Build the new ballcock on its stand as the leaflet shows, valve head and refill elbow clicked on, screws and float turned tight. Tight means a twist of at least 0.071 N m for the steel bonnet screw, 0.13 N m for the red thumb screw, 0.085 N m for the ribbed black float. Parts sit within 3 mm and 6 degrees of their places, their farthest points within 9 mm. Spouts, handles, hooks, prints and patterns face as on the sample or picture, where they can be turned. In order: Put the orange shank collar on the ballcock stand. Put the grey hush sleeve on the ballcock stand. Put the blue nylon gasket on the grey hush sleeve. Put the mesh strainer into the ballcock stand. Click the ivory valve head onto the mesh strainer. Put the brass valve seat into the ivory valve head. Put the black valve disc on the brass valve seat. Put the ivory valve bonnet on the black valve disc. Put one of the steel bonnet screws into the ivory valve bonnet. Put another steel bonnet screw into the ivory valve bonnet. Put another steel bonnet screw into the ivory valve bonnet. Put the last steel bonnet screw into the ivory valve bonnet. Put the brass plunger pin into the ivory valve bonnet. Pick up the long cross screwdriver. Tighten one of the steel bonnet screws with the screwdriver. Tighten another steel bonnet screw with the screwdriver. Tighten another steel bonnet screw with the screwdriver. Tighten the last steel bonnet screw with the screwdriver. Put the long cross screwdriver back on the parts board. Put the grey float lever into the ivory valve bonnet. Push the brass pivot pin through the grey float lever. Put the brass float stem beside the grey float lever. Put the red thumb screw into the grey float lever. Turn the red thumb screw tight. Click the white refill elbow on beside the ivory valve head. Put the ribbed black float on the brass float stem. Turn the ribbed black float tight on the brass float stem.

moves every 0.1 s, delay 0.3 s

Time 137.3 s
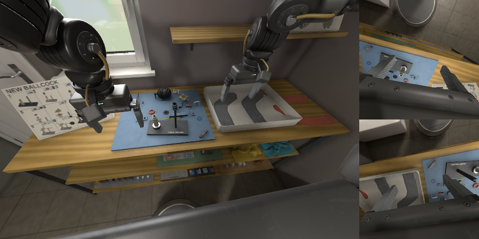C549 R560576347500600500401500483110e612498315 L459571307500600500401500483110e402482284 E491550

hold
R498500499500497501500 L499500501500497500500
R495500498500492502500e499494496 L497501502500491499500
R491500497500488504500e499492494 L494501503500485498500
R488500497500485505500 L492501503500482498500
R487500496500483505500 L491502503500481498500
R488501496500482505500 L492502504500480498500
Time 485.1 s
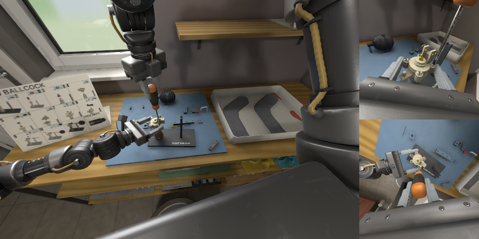C549 R480563335501600500574499567028e541484321 L477606342570522568570500429072e369589270 E484550

R500502500500554500500
R500501500500554501500
R500502500500554501500
R500502500500554500500
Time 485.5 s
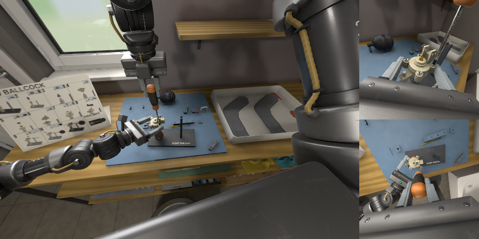C549 R480563335501600500599499487028e541489326 L477606342570522568570500429072e369589270 E484550

R500502500500553500500
R500501500501554500500
R500502500501553500500
R500502500501553500500
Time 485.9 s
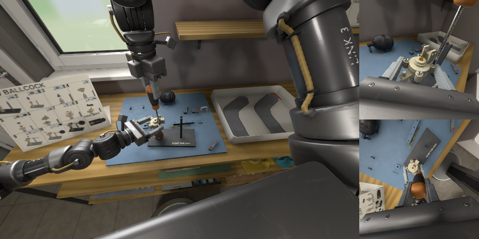C549 R480563335501600500562499422028e540492329 L477606342570522569570500429072e369589270 E484550

R500502500501553500500
R500502500500552500500
R500502500500537500500
R500502500500517500500
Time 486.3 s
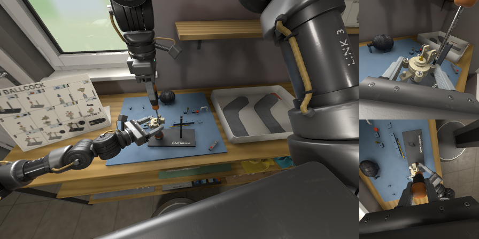C549 R480563335501600500500500400028e540492329 L477606342570522568570500429072e369589270 E484550

hold
hold
R500497500
R500495500500496500500e501491493
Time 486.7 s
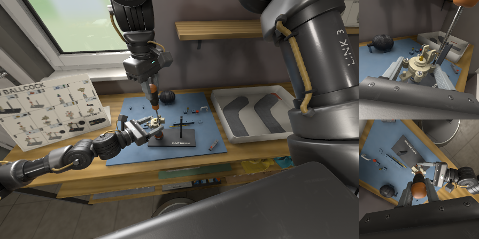C549 R480563335501600500450500413028e540492329 L477606342570522568570500429072e369589270 E484550

R500495500500476500500e502479482
R500498500500455500500e502478482
R500499500500444500500
R500500500499443500500
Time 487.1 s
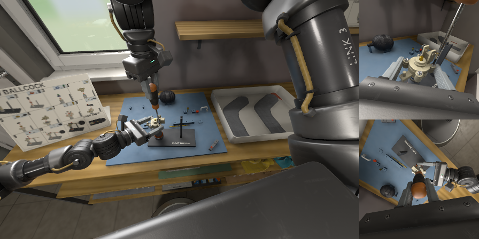C549 R480562335501600500452500413028e541491328 L477606342570522568570500429072e369589270 E484550

R500500500499443500500e501491490
R500499500500443500500
R500499500500443500500
R500499500499443500500e501490489
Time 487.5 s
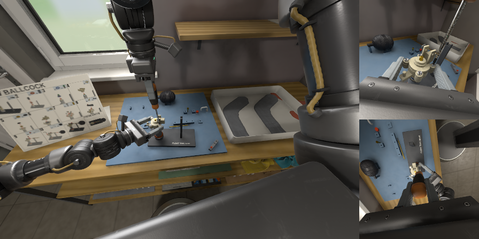C549 R480562335501600500520500402028e541485322 L477607342570522568570500429072e369589270 E484550

R500500500499443500500
R500500500499443501500
R500500500500443501500
R501499500500443500500e499490487
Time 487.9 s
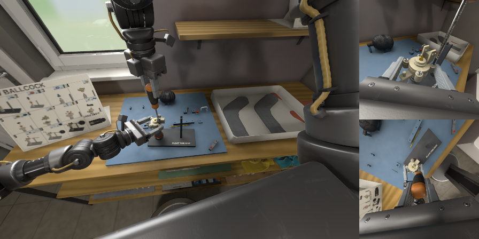C549 R480561335501600500585499448028e541481318 L477606342570522568570500429072e369589270 E484550

R500499500500442500500
R500499500499443500500
R500500500499442500500e497491486
R500500500499443500500
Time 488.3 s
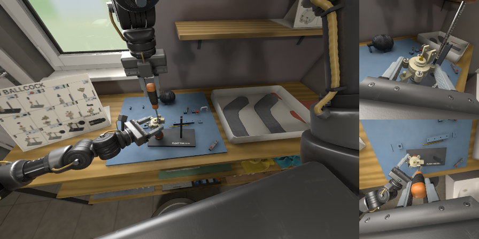C549 R480561335501600500593499536028e541476312 L477606342570522568570500429072e369589270 E484550

R500499500500443500500e498495492
R500500500500442500500
R500500500499442500500e501500500
R500500500499442500500
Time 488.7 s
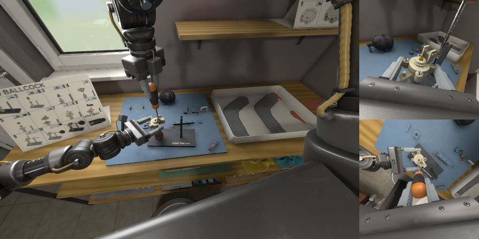C549 R480561335501600500537500593028e539473307 L477606342570522568570500429072e369589270 E484550

R501499500499443500500e501501502
R501499500499443500500e502501503
R500500500499442500500e501501502
R500500500499446500500e500501501
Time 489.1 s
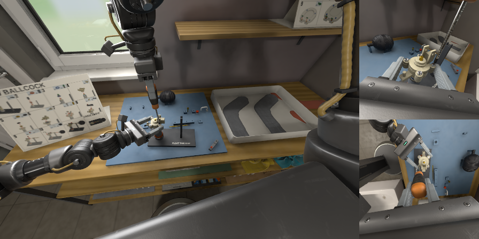C549 R480561335501600500457500590028e539473306 L477606342570522568570500429072e369589270 E484550

R500500499500465500500
R500499500500486500500
hold
hold
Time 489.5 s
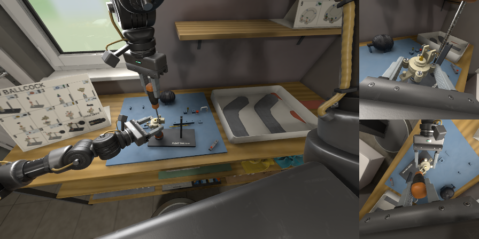C549 R480561335501600500409501541028e539473307 L477606342570522568570500429072e369589270 E484550

hold
R500501499
R500502499
R500502500500503500500
R500503500500508500500
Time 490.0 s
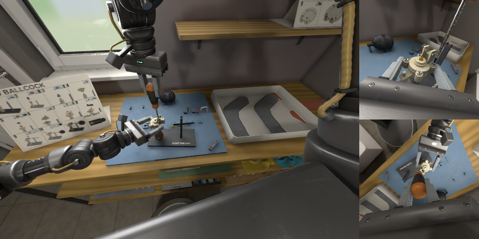C549 R480561335501600500405501530028e539473307 L477606342570522568570500429072e369589270 E484550

R500503500500521500500
R500503500501537500500
R500503500500549500500
R500503500500553500500
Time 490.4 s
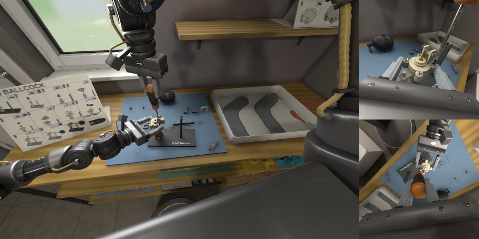C549 R480562335501600500407501538028e539474308 L477606342570522568570500429072e369589270 E484550

R501503500500554500500
R501502500500554500500
R501502500500554500500
R500502500500554500500
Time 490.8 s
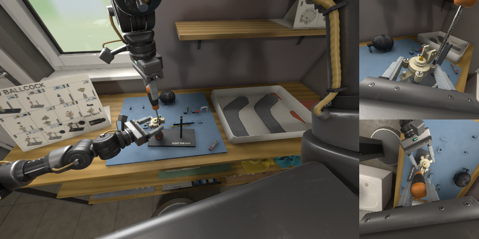C549 R480563335501600500452500588028e540476312 L477606342570522568570500429072e369589270 E484550

R500502500500554500500
R500502500500553500500
R500501500500554500500
R500502500500555500500
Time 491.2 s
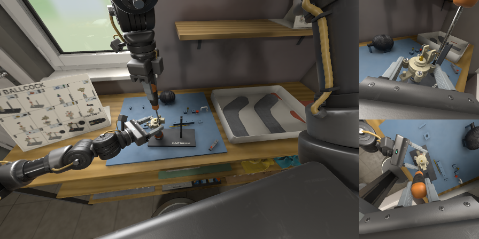C549 R480563335501600500526499596028e541480317 L477606342570522568570500429072e369589270 E484550

R500502499500554500500
R500502499500554500500
R500501500500554500500
R500502500500554500500
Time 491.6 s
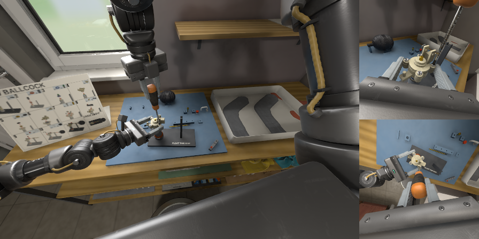C549 R480563335501600500586499551028e541484322 L477606342570522569570500429072e369589270 E484550

R500502500500554500500
R500502500500554501500
R501502500500554501500
R500501500500554500500
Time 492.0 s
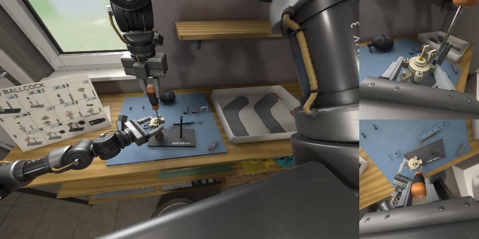C549 R480563335502600500597499477028e541488325 L477606342570522569570500429072e369589270 E484550

R500502500500554500500
R500502499501553500500
R500502499501553500500
R500502500500554500500
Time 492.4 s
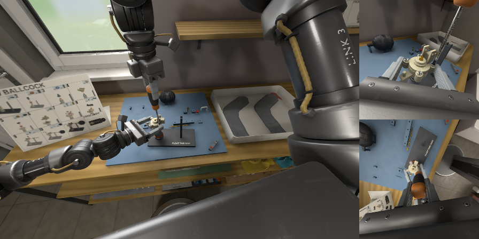C549 R480563335501600500554499416028e540492329 L477606342570522569570500429072e369589270 E484550

R500502501500553500500
R500502500500545500500
R500502500500526500500
R500502500500509500500
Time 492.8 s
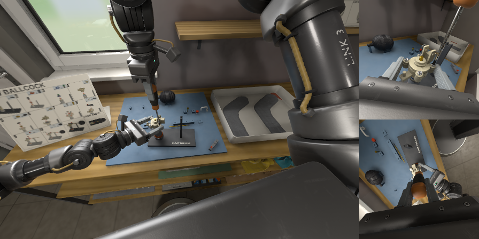C549 R480563335501600500481500402028e540492329 L477606342570522569570500429072e369589270 E484550

hold
hold
R500497500500500500500
R500495500500496500500e501491493
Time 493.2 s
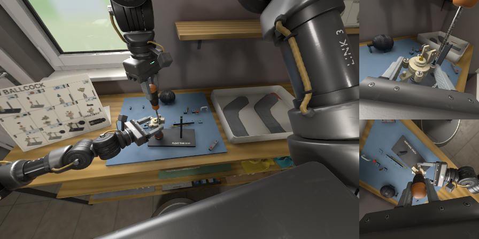C549 R480563335501600500450500413028e540493329 L477606342570522568570500429072e369589270 E484550

R499495500500476500500e502478482
R500498499500455500500e502478481
R501498499500444500500
R501499500499443500500
R500500501499443500500
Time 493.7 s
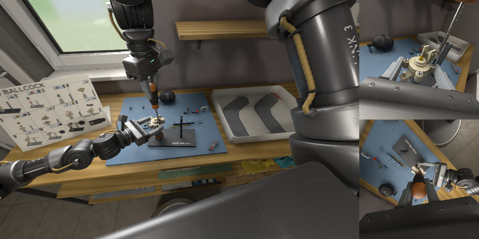C549 R480562335501600500461500408028e541489326 L477606342570522568570500429072e369589270 E484550

R500500500499443500500e500490490
R500500500500442500500
R500499500500442500500
R500500500499443500500e500490488
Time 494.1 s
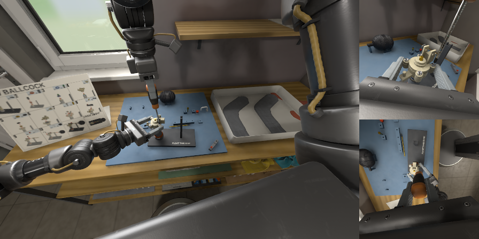C549 R480561335501600500539499408028e541484321 L477606342570522568570500429072e369588270 E484550

R500499500499443500500
R500499500500442501500
R500500500499442501500
R500500500499443500500
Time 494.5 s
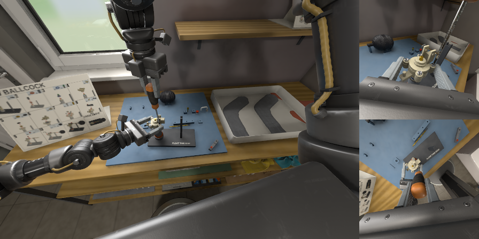C549 R480562335501600500594499466028e541480317 L477606342570522568570500429072e369589270 E484550

R500500500500443500500e496491485
R500499500500443500500
R500499500499442500500
R500499500499442500500e498496494
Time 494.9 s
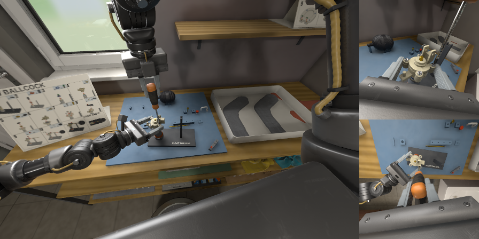C549 R480562335501600500589499546028e540476312 L477606342570522568570500429072e369589270 E484550

R500500500499443500500
R501500500499443500500e501499500
R501500500499443500500
R500500500499442501500e501501502
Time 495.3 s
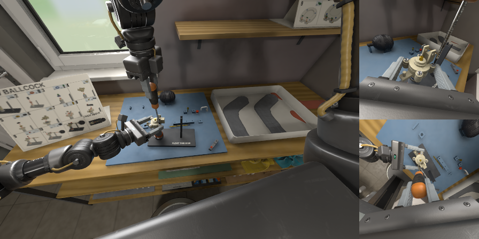C549 R480561335501600500517500599028e539473307 L477606342570522568570500429072e369588270 E484550

R500499500500442500500e501502503
R500499500500442500500
R500500500499446500500e500500501
R500500499499464500500
